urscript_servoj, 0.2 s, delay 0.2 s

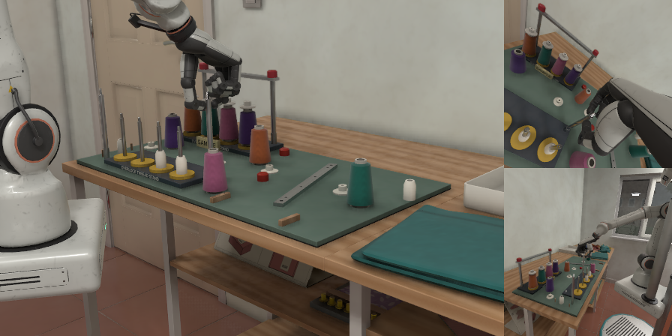R joints -41 -13 127 -19 34 6, 425 317 169, 0 -1 -100, 84 55 -1, 5, tips 25 47 155, 26 86 156, 9 62 105, -14 57 94, -31 55 84. Torso joints 424. Base. Camera 281 -1173 466, 15 95 -28, 99 -17 -3
servoj([-0.7119, -0.2201, 2.2251, -0.3301, 0.5922, 0.1062])
rq_move(245)
set_thumb([0.025, 0.047, 0.155])
set_index([0.026, 0.086, 0.156])
set_middle([0.009, 0.062, 0.105])
set_ring([-0.014, 0.057, 0.094])
set_little([-0.031, 0.055, 0.084])
set_torso([0.424])
set_base([0.000, 0.000, 0.0000])

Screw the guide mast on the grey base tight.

servoj([-0.5933, -0.1886, 2.1985, 0.1884, 0.6208, -0.6971])
set_thumb([0.025, 0.048, 0.155])
set_index([0.025, 0.085, 0.156])
set_little([-0.030, 0.055, 0.084])
